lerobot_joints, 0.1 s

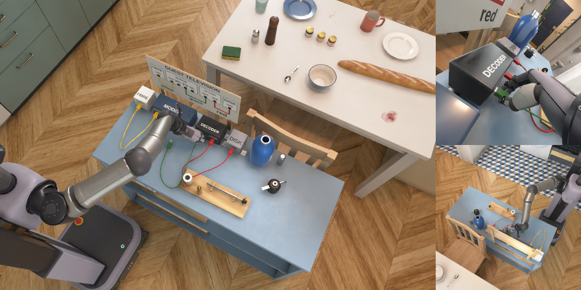R joints 110 36 35 75 75 68 -39, 597 -354 41, 26 -6 -96, -4 -100 6, 9, tips 10 29 104, 19 50 105, 5 52 105, -8 37 47. Torso joints 725. Base. Camera 56 -713 1352, 38 19 -91, 46 -89 1
{"j1.pos": 109.5, "j2.pos": 35.9, "j3.pos": 35.0, "j4.pos": 74.5, "j5.pos": 75.2, "j6.pos": 68.4, "j7.pos": -39.4, "grip.pos": 12, "thumb_x.pos": 10.1, "thumb_y.pos": 29.0, "thumb_z.pos": 104.0, "index_x.pos": 19.1, "index_y.pos": 50.4, "index_z.pos": 105.4, "middle_x.pos": 5.0, "middle_y.pos": 51.6, "middle_z.pos": 104.6, "ring_x.pos": -8.5, "ring_y.pos": 36.6, "ring_z.pos": 46.6, "t1.pos": 724.9, "forward.pos": 0.0, "left.pos": 0.0, "turn_left.pos": 0.0}

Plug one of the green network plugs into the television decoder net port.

{"j1.pos": 107.8, "j2.pos": 33.9, "j3.pos": 35.9, "j4.pos": 71.1, "j5.pos": 76.3, "j6.pos": 68.1, "j7.pos": -40.7, "grip.pos": 0, "thumb_x.pos": 17.6, "thumb_y.pos": 65.1, "thumb_z.pos": 83.3, "index_x.pos": 16.3, "index_y.pos": 30.2, "index_z.pos": 96.3, "middle_x.pos": 3.9, "middle_y.pos": 32.6, "middle_z.pos": 93.6, "ring_x.pos": -8.4, "ring_y.pos": 35.8, "ring_z.pos": 46.4, "t1.pos": 724.9, "forward.pos": 0.0, "left.pos": 0.2, "turn_left.pos": 0.0}
